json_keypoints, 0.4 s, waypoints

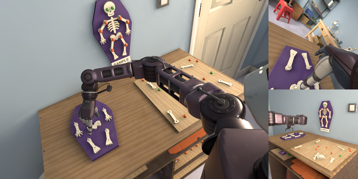R 508 -266 91, 8 12 -99, 0 99 12, 60, tips 12 -10 103, 13 89 104, 5 37 62, -8 34 55, -18 32 50. Base. Camera 218 84 640, 17 -70 -69, -99 -11 -13
{"arm": {"points": [497.7, -280.5, 209.5, 507.6, -305.5, 85.8, 507.9, -225.8, 95.8], "thumb": [12.1, -10.2, 103.2], "index": [12.7, 88.6, 103.6], "middle": [5.4, 36.8, 62.3], "ring": [-8.2, 33.8, 55.2], "little": [-18.1, 32.5, 50.4]}, "base": [0.0, 0.0, 0.000]}

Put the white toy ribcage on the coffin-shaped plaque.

{"arm": {"points": [449.0, -227.0, 207.6, 485.2, -239.5, 87.0, 438.6, -174.3, 93.0], "thumb": [12.1, -10.4, 103.7], "index": [13.4, 89.3, 103.8], "middle": [5.4, 36.9, 61.7], "little": [-18.0, 32.4, 50.5]}, "base": [-0.1, -0.2, 0.000]}
